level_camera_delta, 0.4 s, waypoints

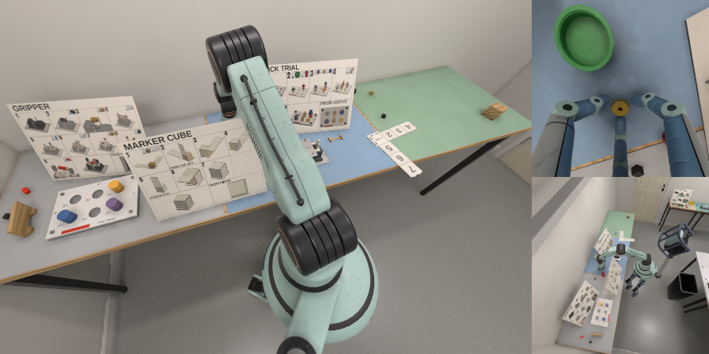R -148 693 653, 0 100 -1, -63 -1 -78, 36, tips 0 -26 147, 23 13 146, -22 13 147. Base. Head -63 57. Camera 708, 0 84 54, 100 0 0

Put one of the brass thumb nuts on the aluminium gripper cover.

R500498500500500500488t500507500i495497500m506496500 B500500500 E500500
